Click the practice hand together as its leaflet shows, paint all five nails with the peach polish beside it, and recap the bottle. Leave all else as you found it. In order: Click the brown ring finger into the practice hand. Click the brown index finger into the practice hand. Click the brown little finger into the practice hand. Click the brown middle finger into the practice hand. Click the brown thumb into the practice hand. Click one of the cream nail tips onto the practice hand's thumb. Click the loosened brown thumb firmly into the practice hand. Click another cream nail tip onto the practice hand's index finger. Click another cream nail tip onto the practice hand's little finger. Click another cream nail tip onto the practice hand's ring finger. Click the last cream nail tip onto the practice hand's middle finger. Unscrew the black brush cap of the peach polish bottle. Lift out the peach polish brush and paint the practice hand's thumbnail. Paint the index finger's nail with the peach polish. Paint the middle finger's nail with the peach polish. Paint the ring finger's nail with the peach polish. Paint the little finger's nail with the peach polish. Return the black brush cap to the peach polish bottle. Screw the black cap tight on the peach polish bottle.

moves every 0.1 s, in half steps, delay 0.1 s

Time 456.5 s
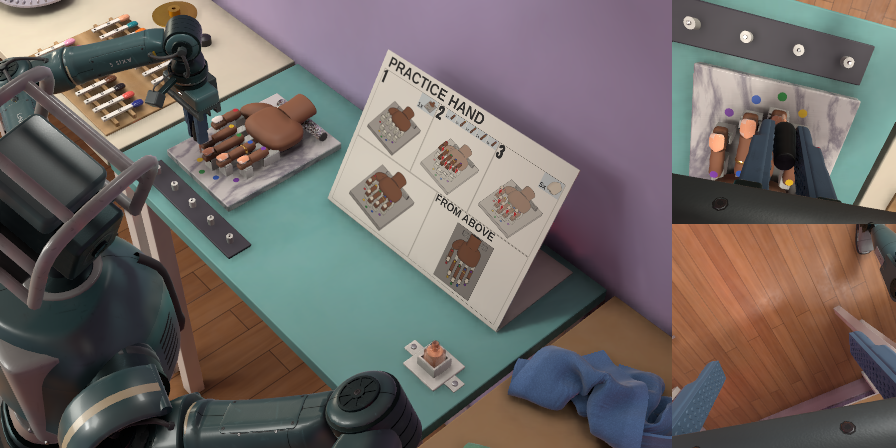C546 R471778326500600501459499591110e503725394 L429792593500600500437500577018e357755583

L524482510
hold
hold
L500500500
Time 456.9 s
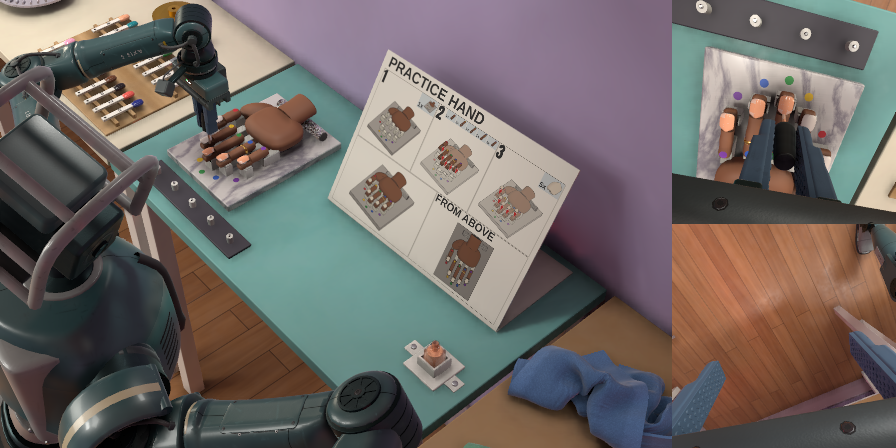C546 R471778326500600501459499591110e503724394 L433789594500600500437500577018e362755585

hold
hold
hold
hold
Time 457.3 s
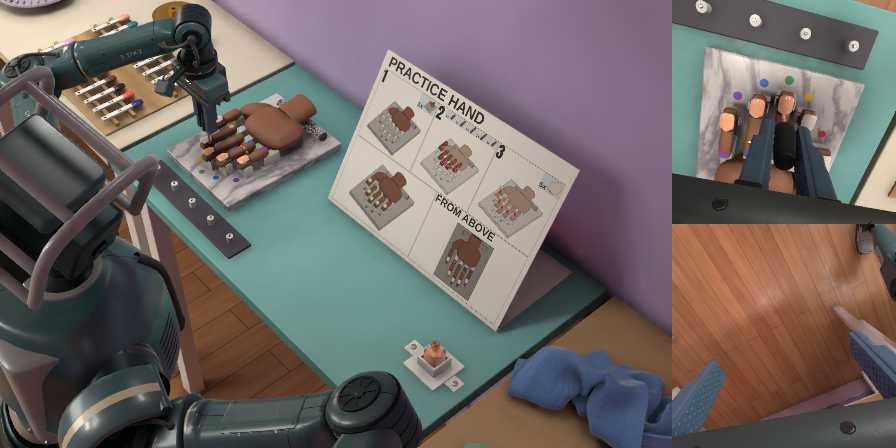C546 R471778326500600501459499591110e503724394 L433788594500600500437500577018e362755585

hold
hold
hold
hold
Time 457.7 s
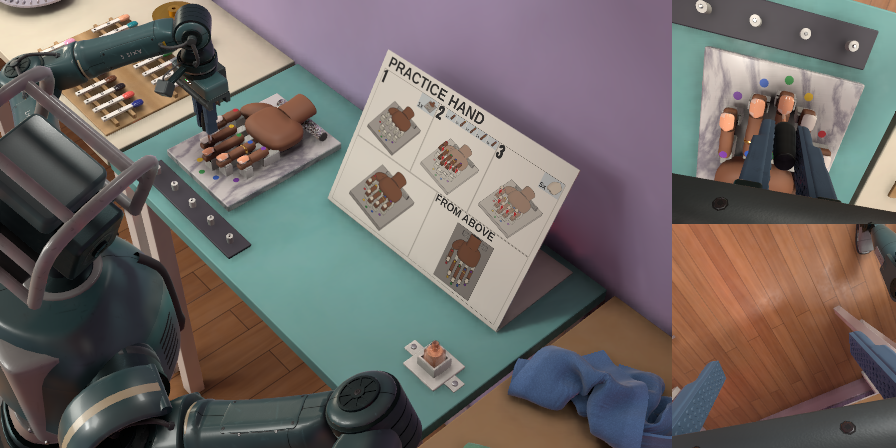C546 R471778326500600501459499591110e503724394 L433789594500600500437500577018e362755585

hold
L519496479
L541494453e534492509
L563494427e559490515
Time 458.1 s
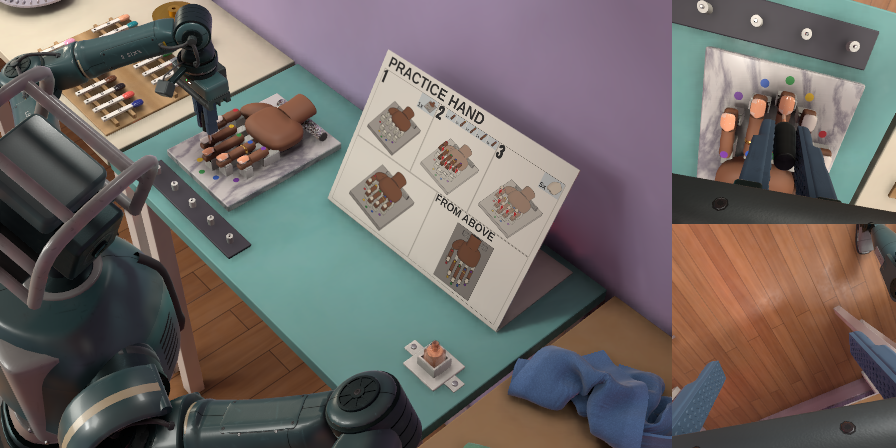C546 R471778326500600501459499591110e503724394 L434788593500600500437500577018e363755586

L579498408e580490518
L587502399e594488515
L589500397e607486509
L589498397500500498500
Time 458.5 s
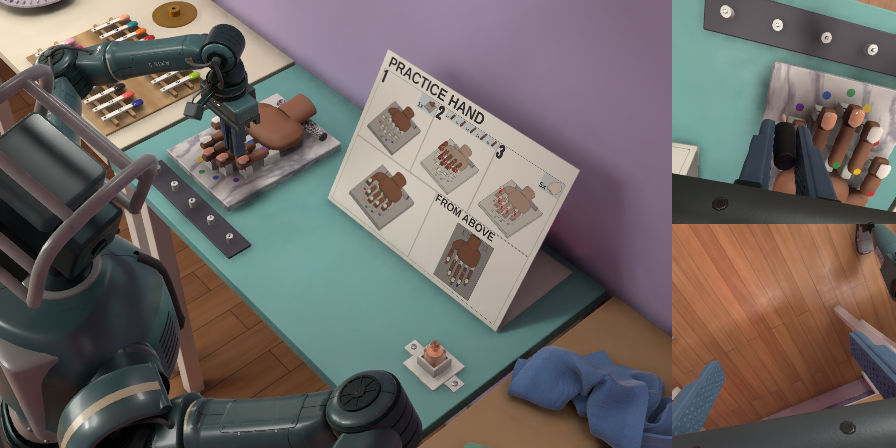C546 R471778326500600500459499591110e503724394 L449788575499600500437500577018e378752589

L587500397
L588502395
L588502395
L589500397
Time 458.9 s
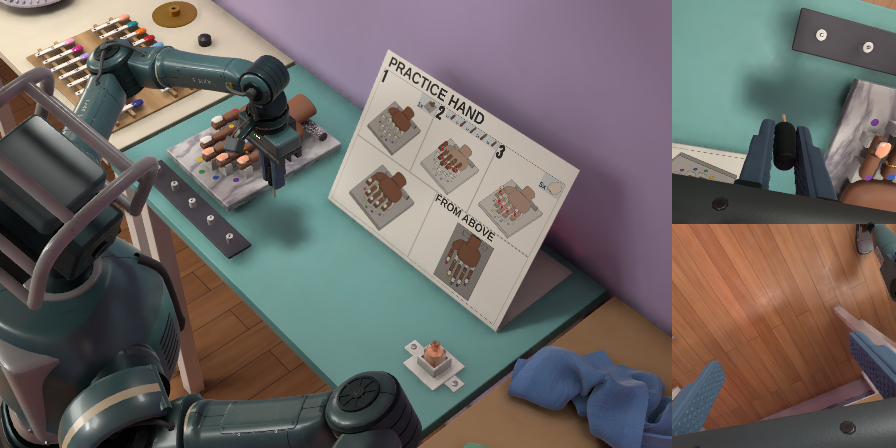C546 R471778326500600500459499591110e503725394 L467788553499600500437499577018e403750587

L589500397
L589500397
L589500397
L589500397e599486421
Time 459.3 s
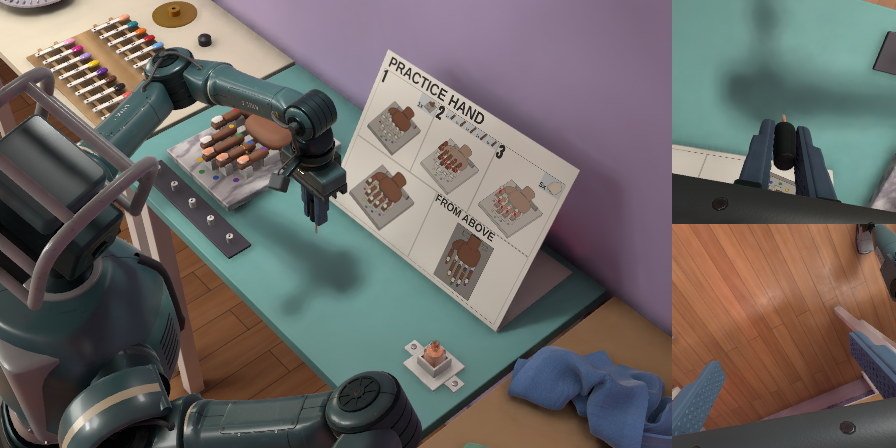C546 R471778326500600500459499591110e503725394 L488788529499600500437499577018e434748573

L589500397e591482412
L589500397e584488404
L591502398
L591500398
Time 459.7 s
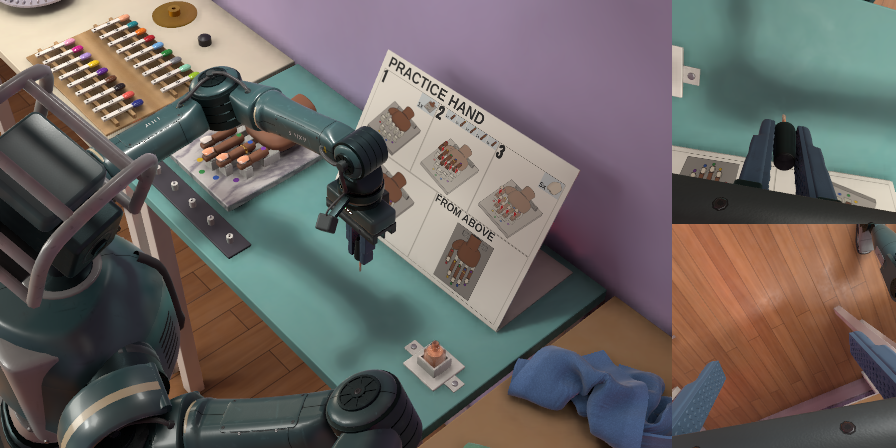C546 R471778326500600500459499591110e503724394 L504788509499600500436499577018e448746558

L589498399
L582500406
L574502417
L555512441
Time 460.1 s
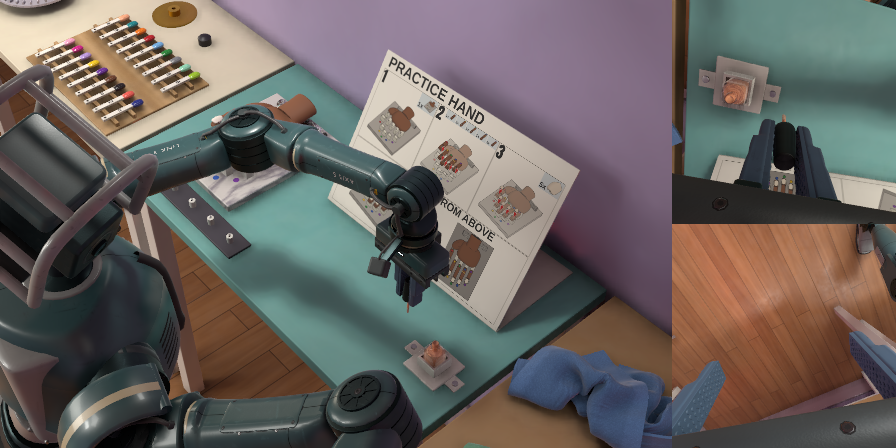C546 R471778326500600500459499591110e503724394 L521788488499600500436499577018e461745530

L535520464
L518524487
L508524499
L502532502
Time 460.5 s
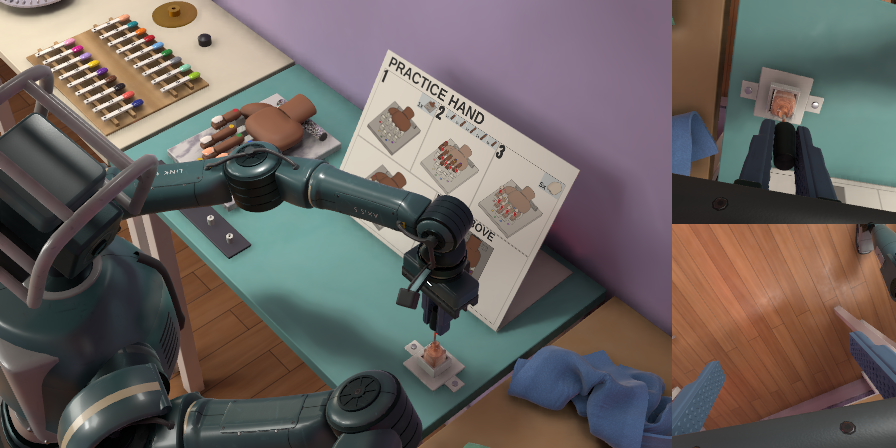C546 R471778326500600500459499591110e503724394 L529791478500600500437500577018e464746513

L500538502
L500538502
L500532500
L500518500
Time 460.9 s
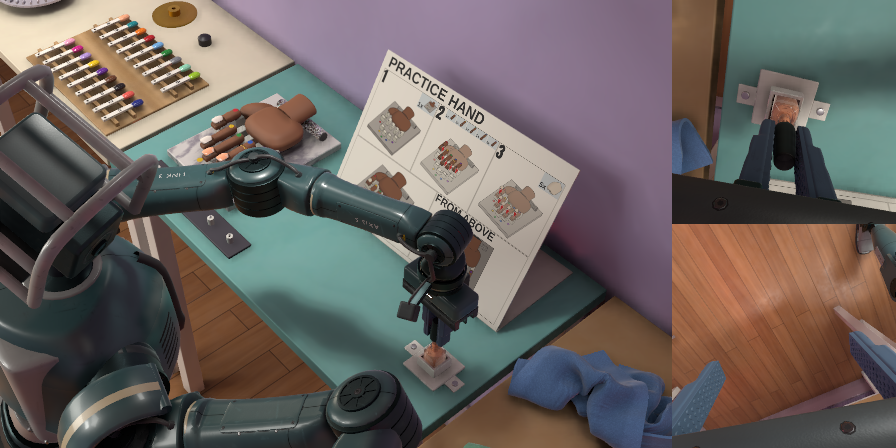C546 R471778326500600501459499591110e503724394 L529799479500600500436500577018e464750515

hold
hold
hold
hold
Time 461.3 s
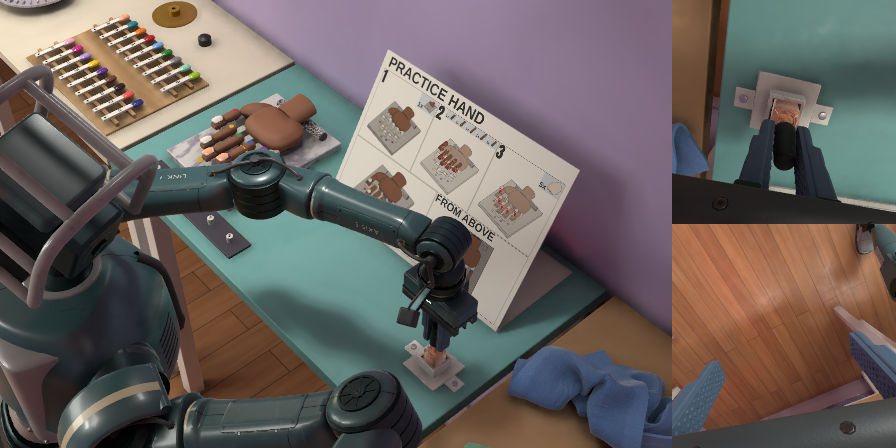C546 R471778326500600501459499591110e503724394 L529801479500600500436500577018e464751515

hold
hold
hold
L500486500
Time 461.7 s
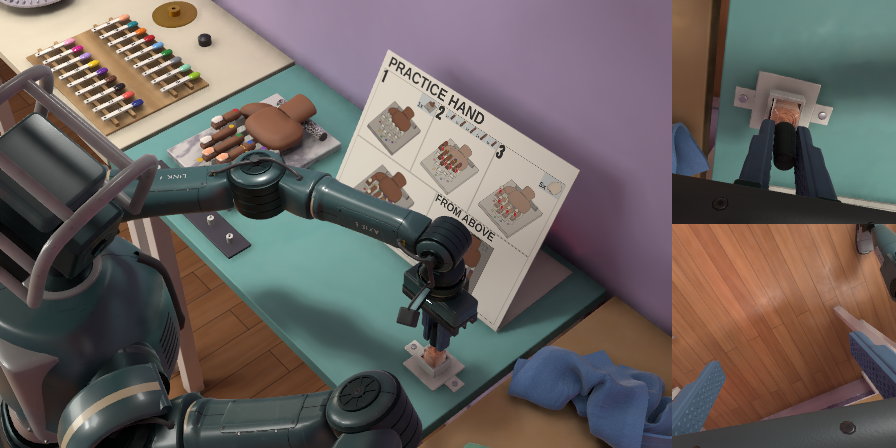C546 R471778326500600501459499591110e503724394 L529801479500600500436500577018e464751515

L500470500
L500456498
L496452503
L478456526
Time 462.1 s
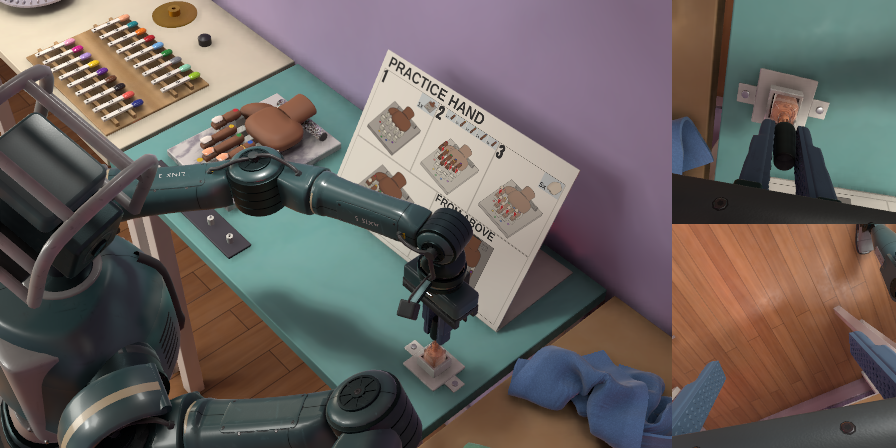C546 R471778326500600501459499591110e503724394 L529794479500600500437500577018e464747514

L458466555
L436482583
L420494598
L414500607
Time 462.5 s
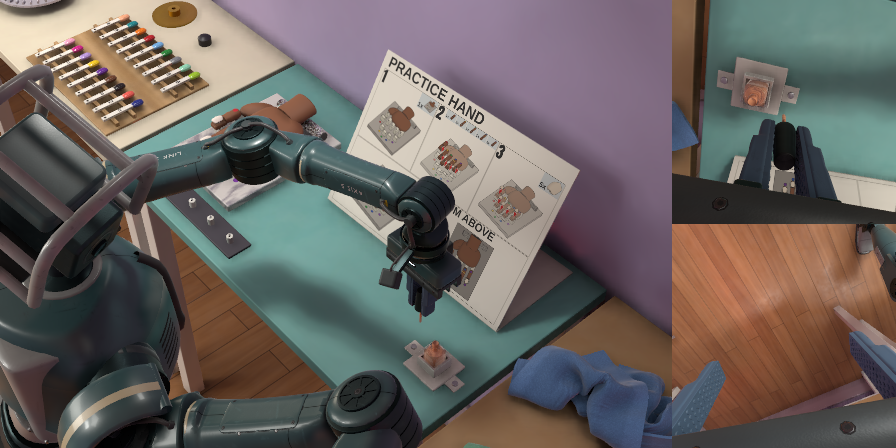C546 R471778326500600501459499591110e503724394 L522788488501600500437500577018e461745531

L412500609
L410500610
L410500610
L410500610
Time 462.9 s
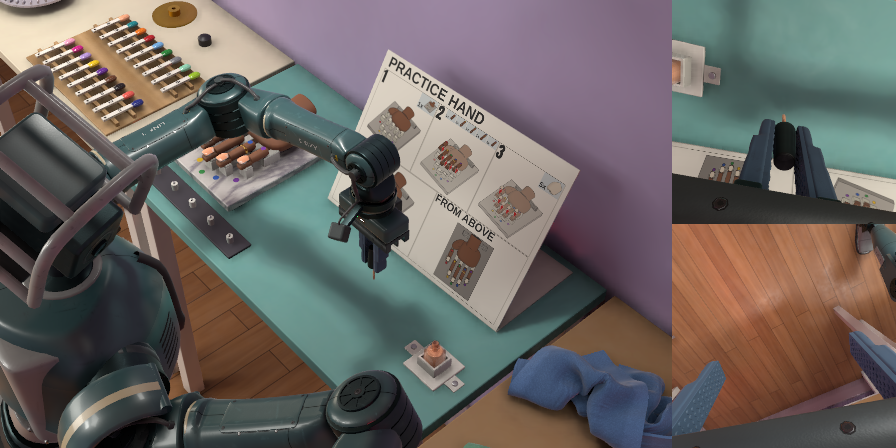C546 R471778326500600501459499591110e503724394 L504788511501600500437501577018e448746559

L409500612
L410500610
L410500610
L410500610
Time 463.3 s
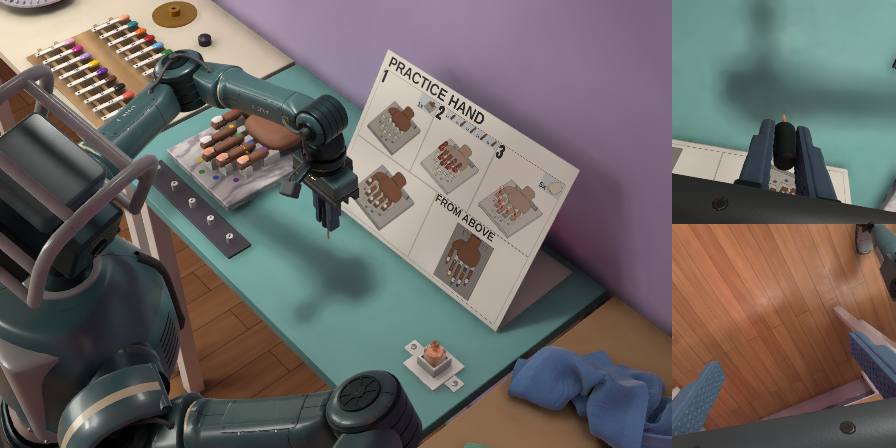C546 R471778326500600501459499591110e503724394 L486788534501600500437501577018e427748578

L410502612
L410500610
L410500610
L410500610e380506511
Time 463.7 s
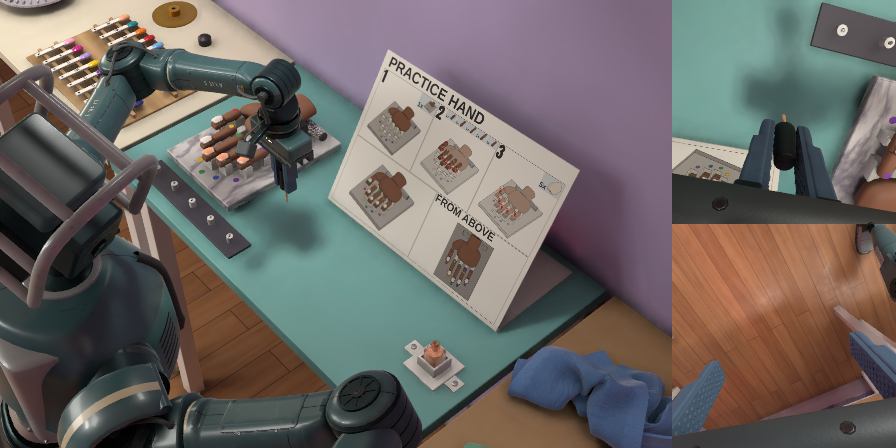C546 R471778326500600501459499591110e503724394 L468788557501600500437501577018e402751588

L412500609e387500500
L412498607
L414498607
L417498604
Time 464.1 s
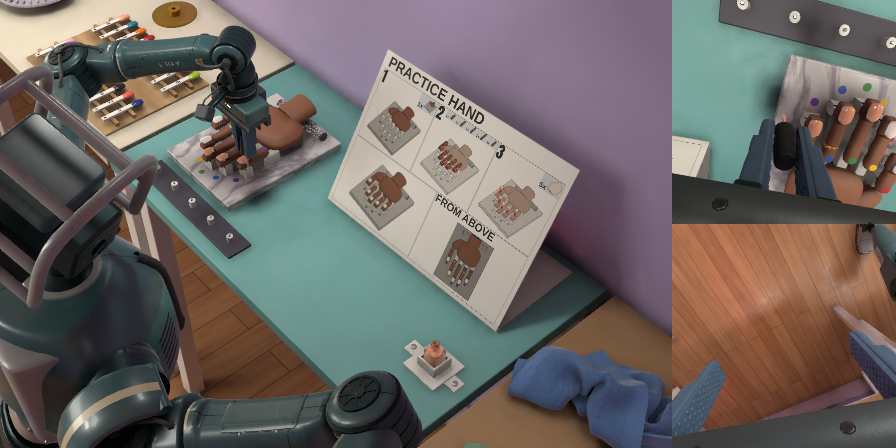C546 R471778326500600501460499591110e503724394 L450788579501600500437501577018e377752589

L424500595
L437506577
L454514554
L476516530
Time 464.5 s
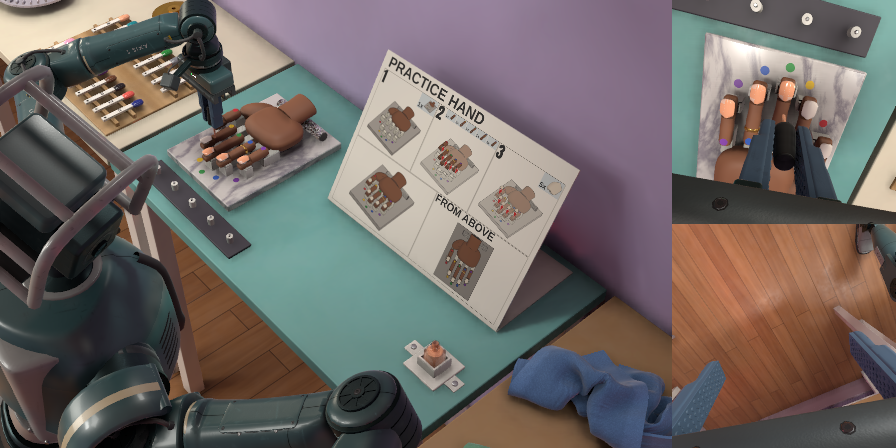C546 R471778326500600501459499591110e503724394 L434788599501600499437501577018e363754586

L494512511500500502500
L500508502
hold
hold
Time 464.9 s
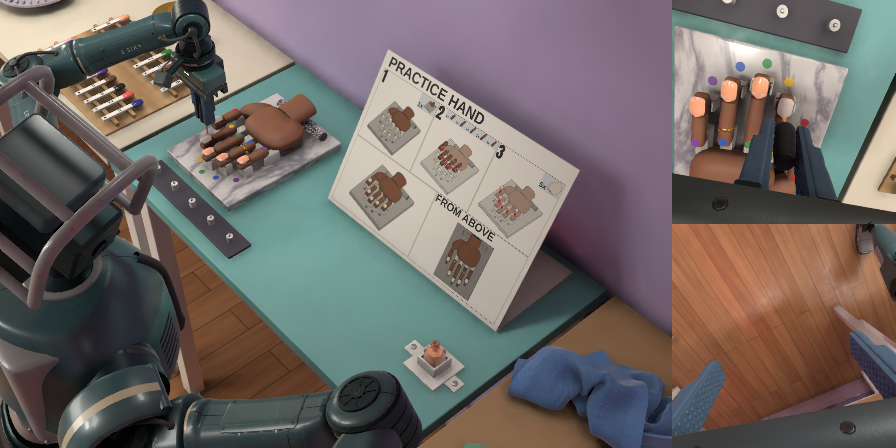C546 R471778326500600501459499591110e503724394 L431791603500600500437500577018e361755585

hold
hold
hold
hold
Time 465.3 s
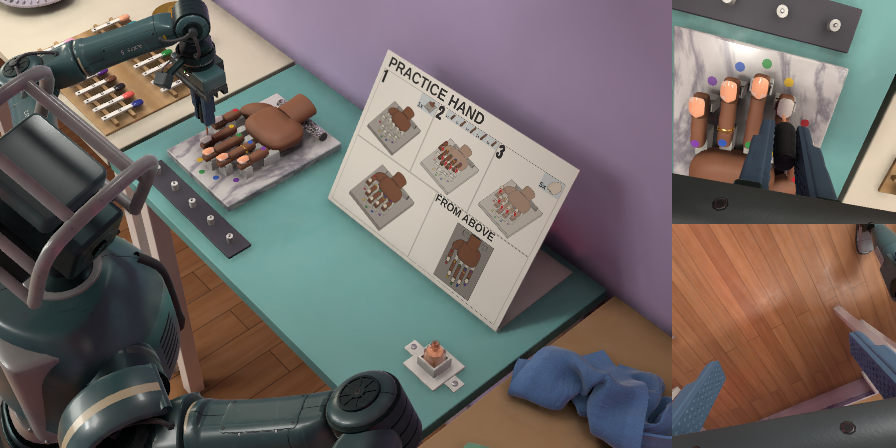C546 R471778326500600501459499591110e503724394 L431791603500600500437500577018e361755585

hold
hold
hold
hold
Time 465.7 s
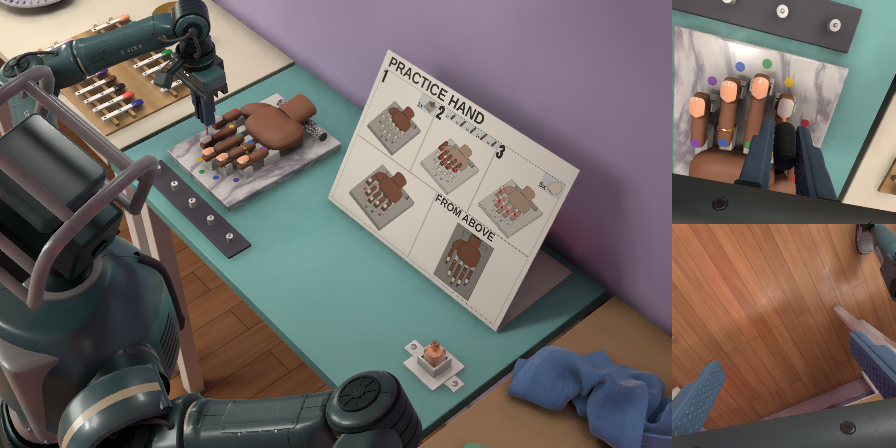C546 R471778326500600501459499591110e503724394 L431791603500600500437500577018e361755585

hold
L500504500
L500510500
L500510500
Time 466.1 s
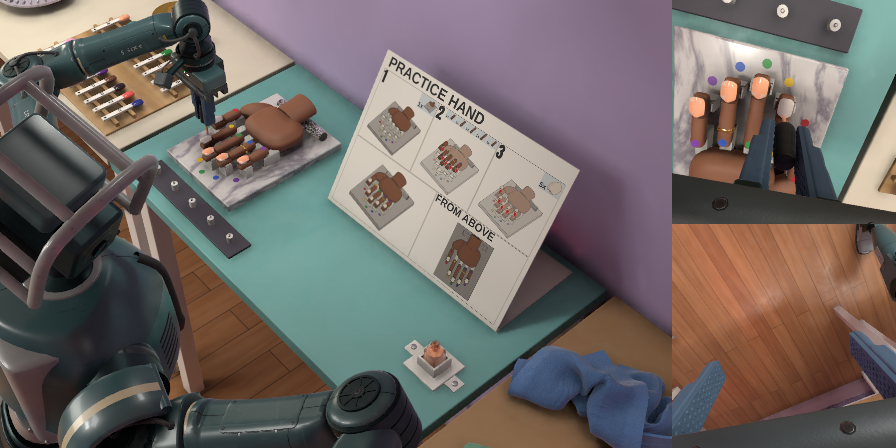C546 R471778326500600501459499591110e503724394 L431791603500600500437500577018e361755585

L500508500
hold
hold
hold
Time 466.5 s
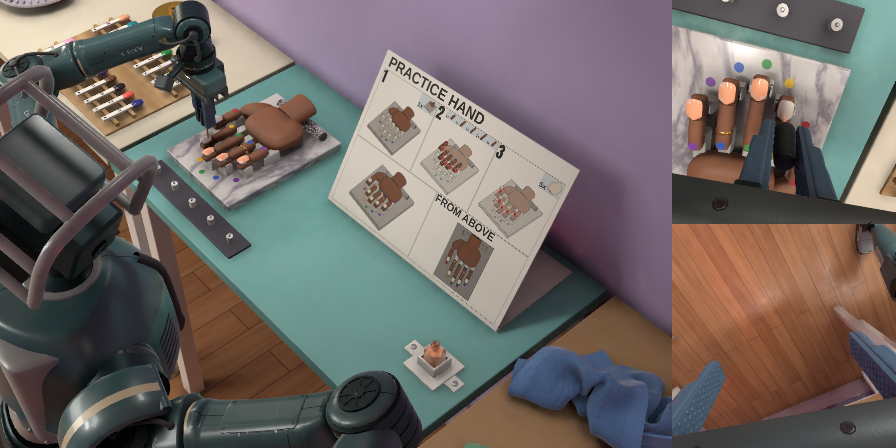C546 R471778326500600501459499591110e503724394 L431792603500600500437500577018e361755585

hold
hold
hold
L505504503
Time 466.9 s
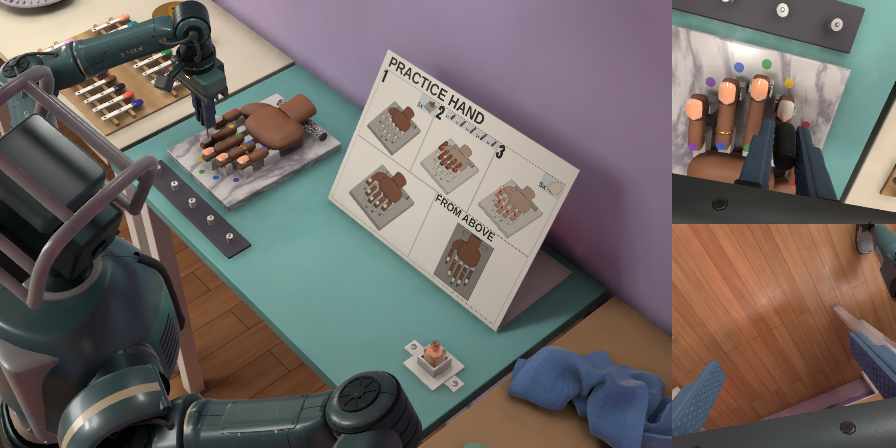C546 R471778326500600501459499591110e503724394 L431792603500600500437500577018e361755585

L507504505
L505504503
L498502498
L493502495
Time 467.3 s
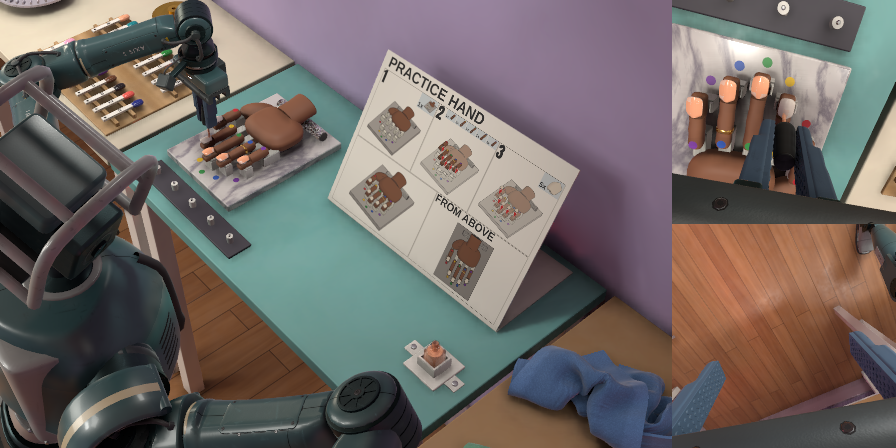C546 R471778326500600501459499591110e503724394 L432792603499600499437500577018e361755585

L491502493
L489502492
L488502490
L489502492
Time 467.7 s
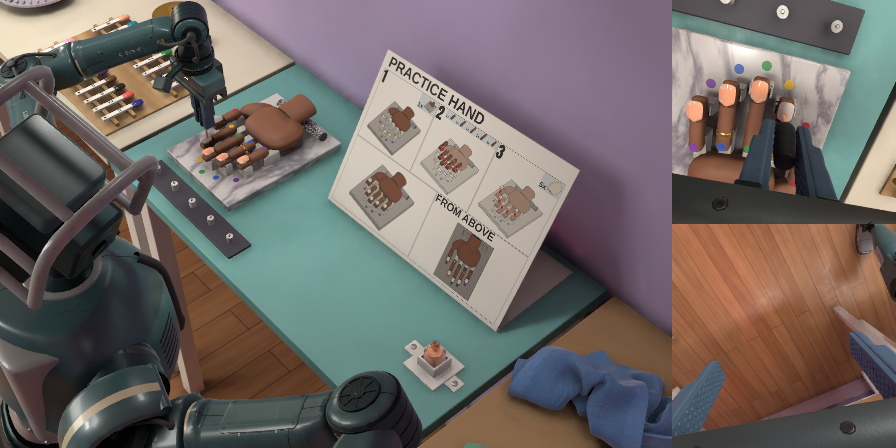C546 R471778326500600501459499591110e503724394 L431792602500600500437500577018e359755585

L489504492
L489504492
L491502491
L493498495
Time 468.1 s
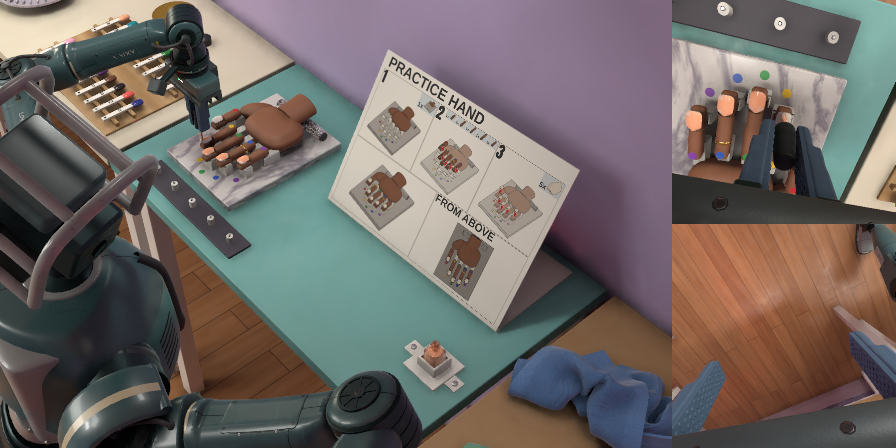C546 R471778326500600501459499591110e503724394 L428792601500600500437500577018e357755584

L500492498
L506494499
L512500498
L510506500
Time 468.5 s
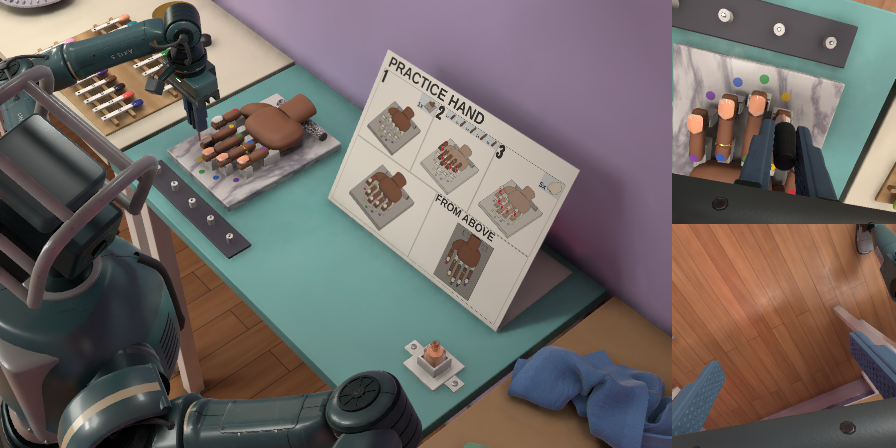C546 R471778326500600501459499591110e503724394 L428792600500600500437500577018e357755584

L506508501
L505506505
L509502507
L514502512
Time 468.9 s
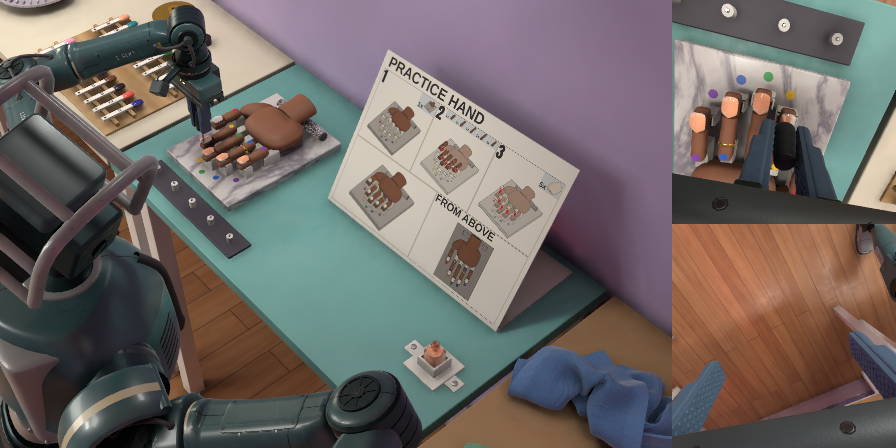C546 R471778326500600501459499591110e503724394 L429793600500600499437500577018e358755584

L514502512
L512504512
L510502513
L508498509
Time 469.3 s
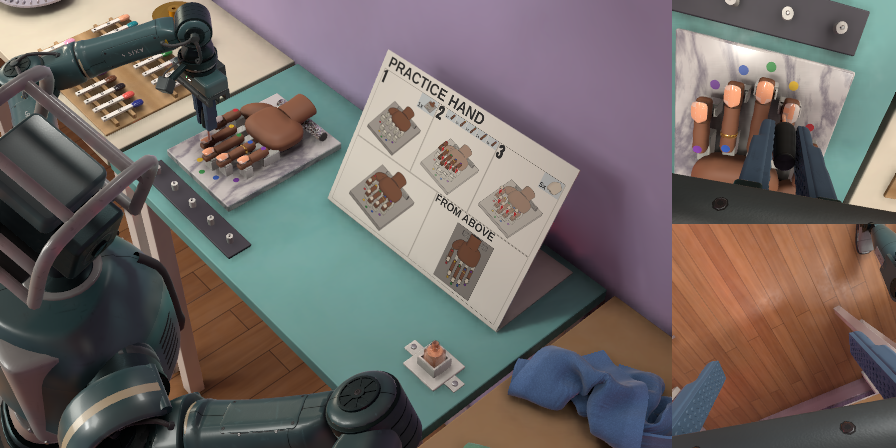C546 R471778326500600501459499591110e503724394 L432793602500600499437500577018e361755585

L503494504
L498492498
L495498495
L495504497
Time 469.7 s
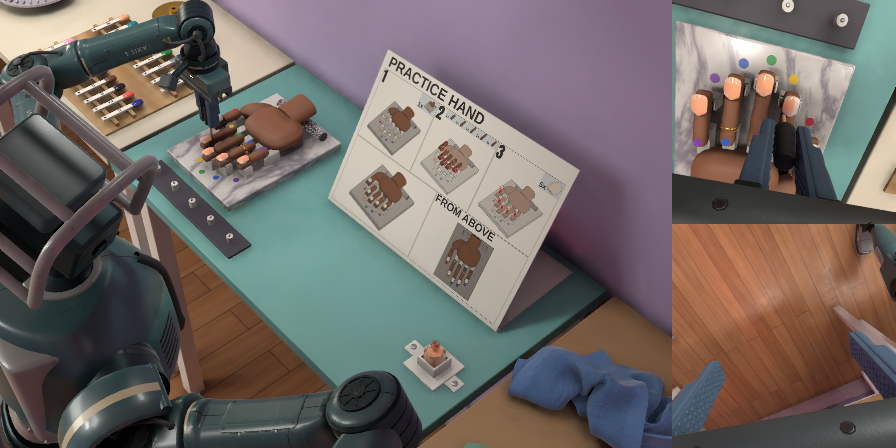C546 R471778326500600501459499591110e503724394 L433792603500600500437500577018e362755586

L498508498
L495506497
L491502491
L486502488
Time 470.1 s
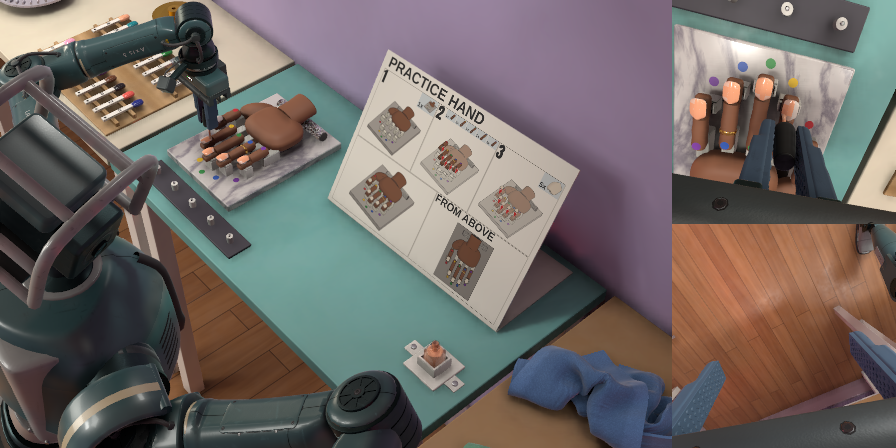C546 R471778326500600501459499591110e503724394 L432793602500600500437500577018e361755585

L484502488
L484502490
L486502490
L491498493
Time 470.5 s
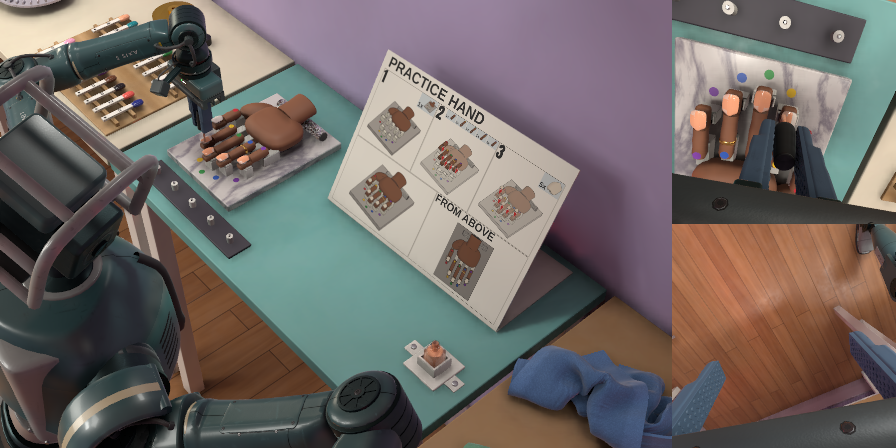C546 R471778326500600501459499591110e503724394 L429793600500600500437500577018e357755584

L498492498
L499492508
L497498517
L496504513
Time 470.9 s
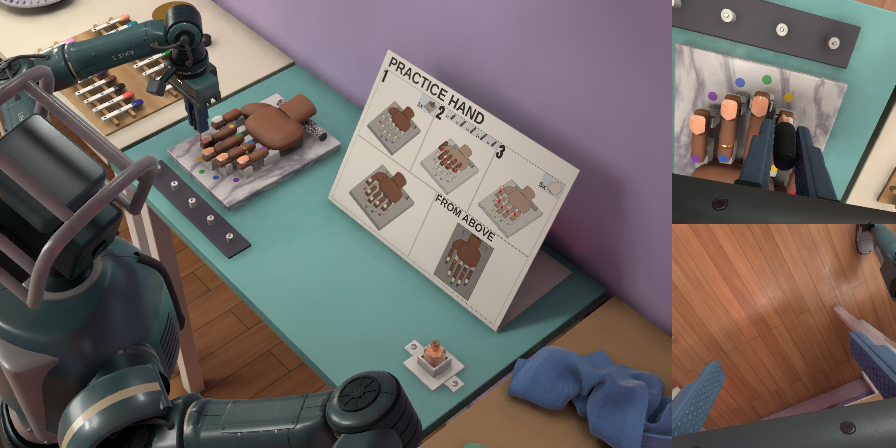C546 R471778326500600501459499591110e503724394 L428792600500600500437500577018e357755584

L499508506
L505506505
L509502509
L514502512
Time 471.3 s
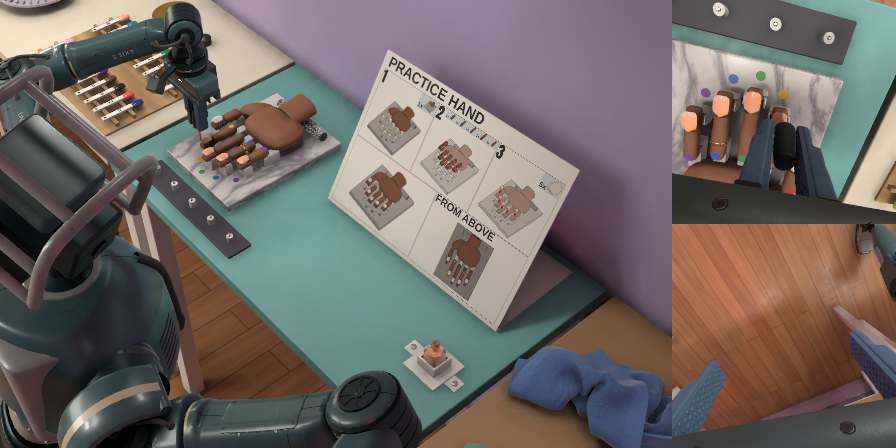C546 R471778326500600501459499591110e503724394 L428793602499600499437500577018e357755584

L516504514
L516504512
L516504510
L511500506
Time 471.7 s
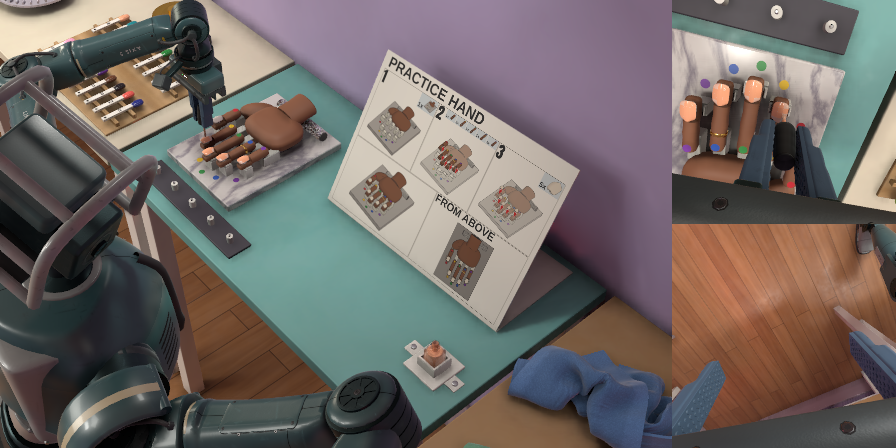C546 R471778326500600501459499591110e503724394 L430792604499600499437500577018e360755585

L505494503
L498494498
L495498497
L495506497
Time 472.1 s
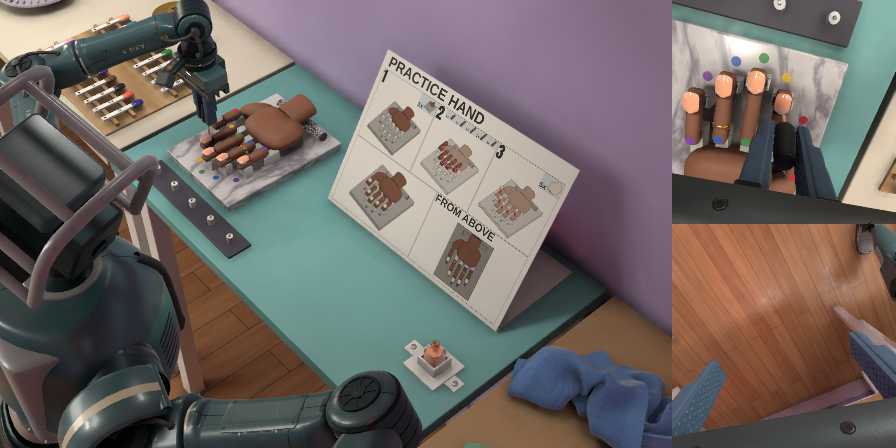C546 R471778326500600501459499591110e503724394 L431792605500600500437500577018e361755585

L498508498
L495506495
L491502491
L486504488
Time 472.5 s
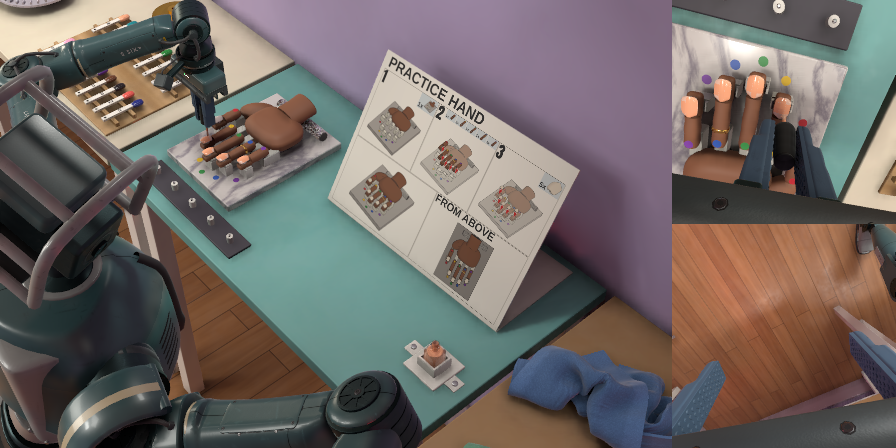C546 R471778326500600501459499591110e503724394 L431792604500600500437500577018e360755585

L484504486
L484504486
L486504488
L493500493
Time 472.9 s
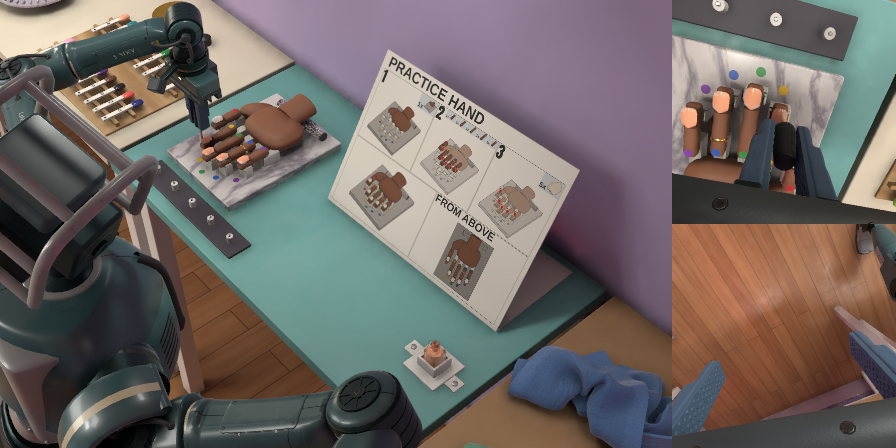C546 R471778326500600501459499591110e503724394 L428792602500600500437500577018e357755584

L500490500
L517480507
L530474513
L524482512
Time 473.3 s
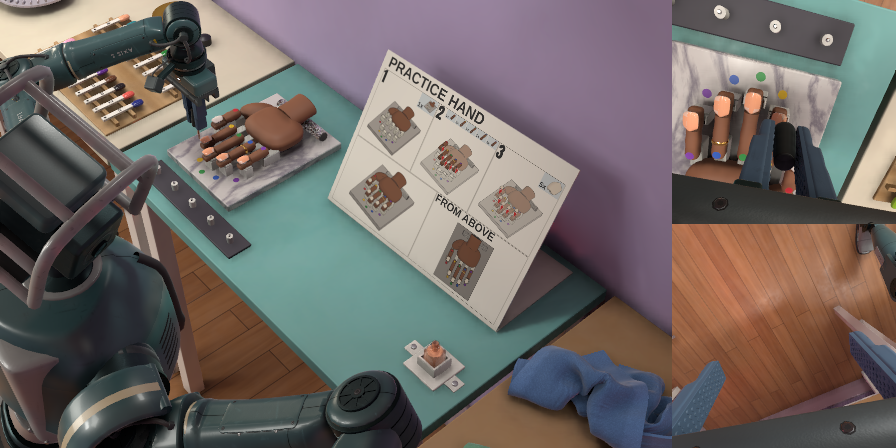C546 R471778326500600501459499591110e503724394 L429790602500600500437500577018e360755585

hold
hold
L500500500
hold
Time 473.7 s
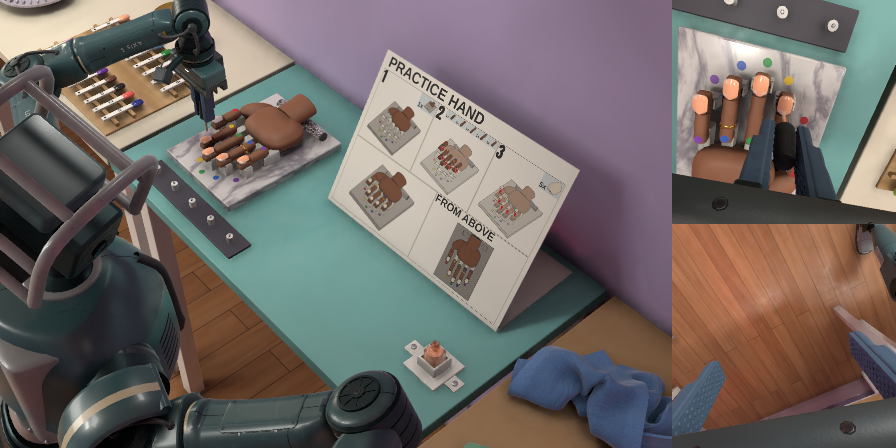C546 R471778326500600501459499591110e503724394 L431789603500600500437500577018e361755585

hold
hold
hold
hold
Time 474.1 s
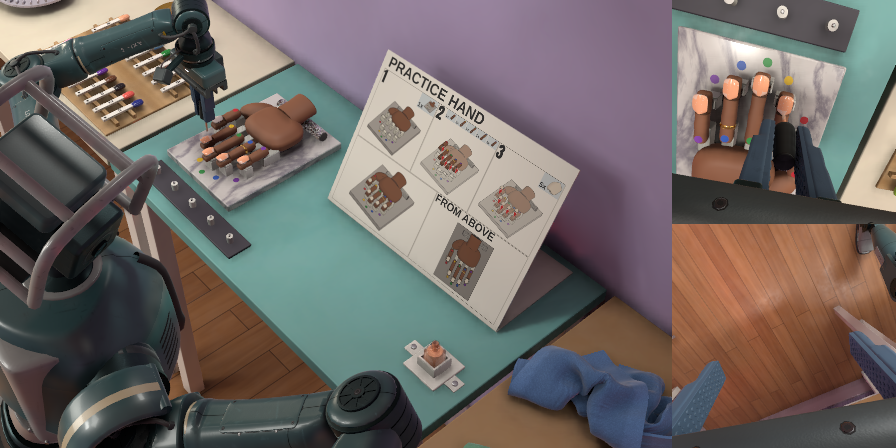C546 R471778326500600501459499591110e503724394 L431789603500600500437500577018e361755585

hold
hold
hold
hold
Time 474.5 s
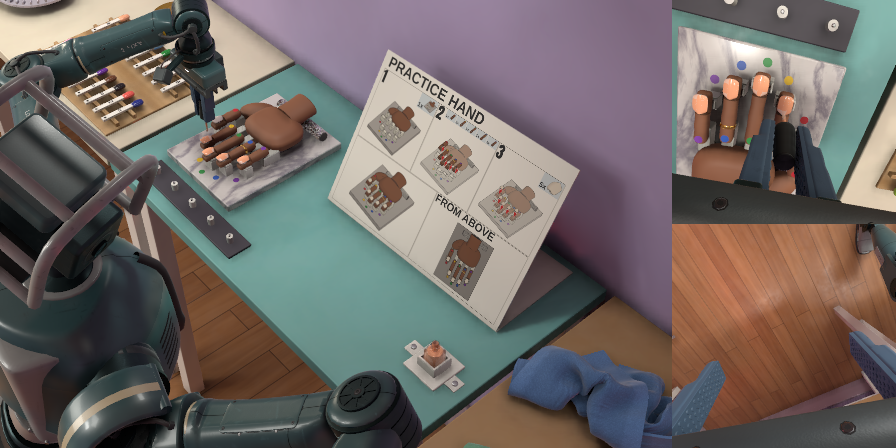C546 R471778326500600501459499591110e503724394 L431789603500600500437500577018e361755585

L521496476
L542492449
L566494419e549492512
L579498400e567490516
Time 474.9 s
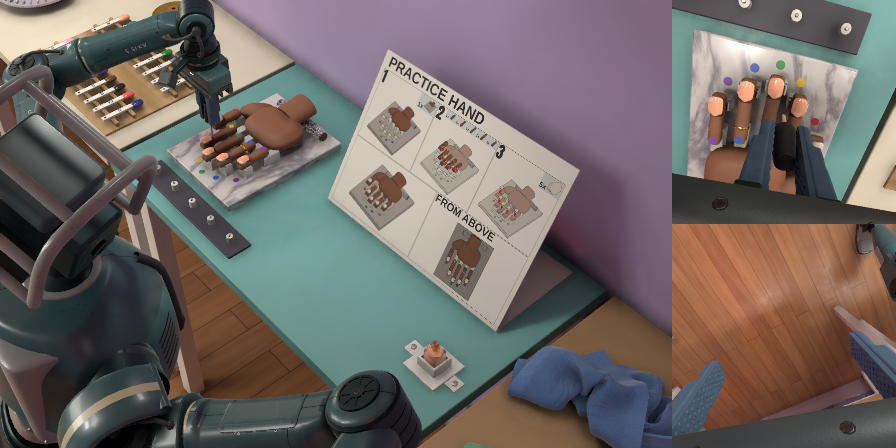C546 R471778326500600500459499591110e503724394 L435788598500600500437500577018e365754586

L588500391e586490517
L590502388e599492512
L591502388500500498500e608486505
L590502388
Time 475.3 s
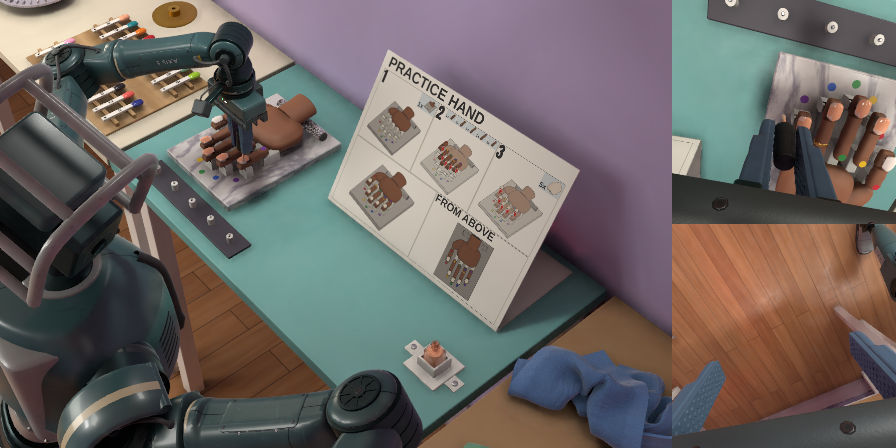C546 R471778326500600500459499591110e503724394 L452787576499600500437499577018e382752589

L590500388
L590500388
L591500388
L591500388
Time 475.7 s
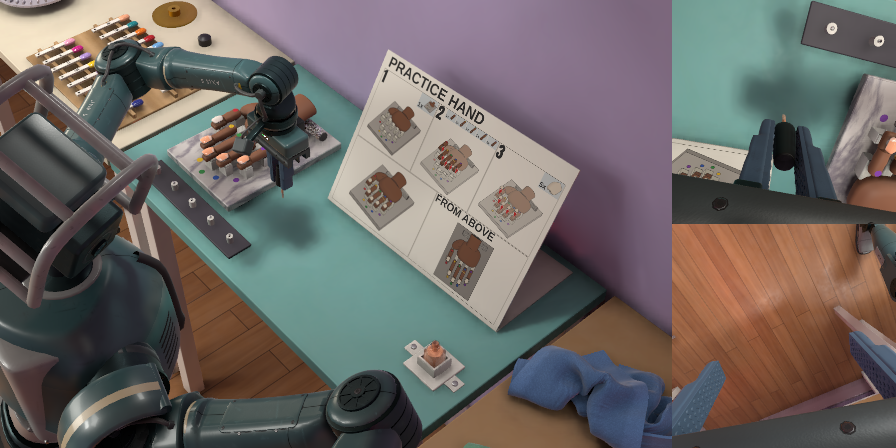C546 R471778326500600500459499591110e503724394 L471788553499600500437499577018e407750587

L590500390e616484443
L588500391
L590500390
L592500390
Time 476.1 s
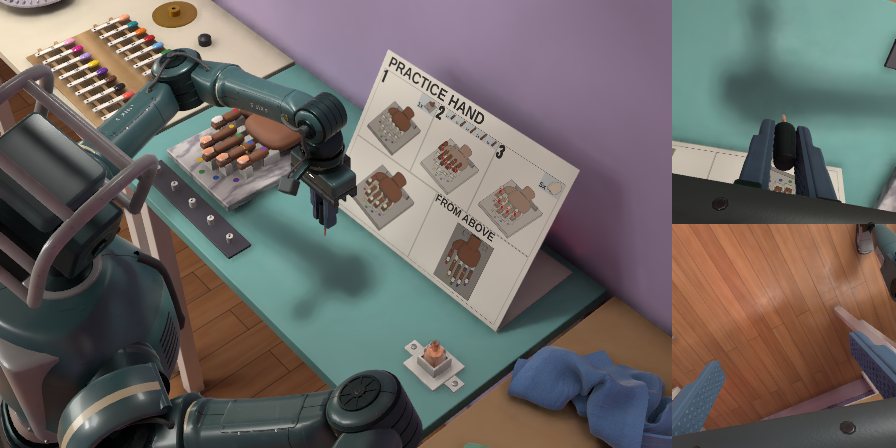C546 R471778326500600500459499591110e503724394 L489788529499600500437499577018e432747574

L590500390
L590500390
L592500390
L592500392
